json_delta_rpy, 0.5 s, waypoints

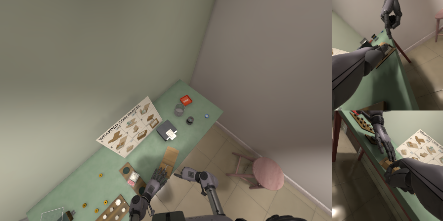R 110 -123 880, 5 17 -98, 30 94 18, 0, tips 33 78 94, 26 110 121, 5 40 64, -11 38 58, -27 36 55. L 77 72 846, 22 -12 -97, -72 65 -24, 30, tips 55 -104 74, 30 -143 96, 5 -154 101, -20 -145 98, -44 -122 85. Base. Camera 219 -6 1834, 40 -4 -91, -9 -100 0

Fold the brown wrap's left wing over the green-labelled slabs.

{"right": {"position": {"x": 0.6, "y": 13.2, "z": -23.8}, "rotation": {"roll": -0.4, "pitch": -0.1, "yaw": -0.2}, "thumb": {"thumb_x": 0.1, "thumb_y": -0.6, "thumb_z": 0.4}, "index": {"index_x": 0.4, "index_y": -0.6, "index_z": -0.1}, "middle": {"middle_x": 0.0, "middle_y": 0.0, "middle_z": -0.1}, "ring": {"ring_x": 0.2, "ring_y": 0.0, "ring_z": -0.1}, "little": {"little_x": 0.3, "little_y": 0.1, "little_z": 0.3}}, "left": {"position": {"x": -2.0, "y": 1.6, "z": -5.6}, "rotation": {"roll": 1.3, "pitch": 1.5, "yaw": 0.0}, "grip": 0.16, "thumb": {"thumb_x": -0.3, "thumb_y": -0.2, "thumb_z": 0.0}, "index": {"index_x": -0.5, "index_y": 2.4, "index_z": 3.5}, "middle": {"middle_x": 0.0, "middle_y": 12.1, "middle_z": 11.1}, "ring": {"ring_x": 0.0, "ring_y": 1.4, "ring_z": 0.2}, "little": {"little_x": -0.2, "little_y": -0.1, "little_z": -0.1}}, "base": {"forward": 0.1, "left": 0.0, "turn_left": 0.0}}
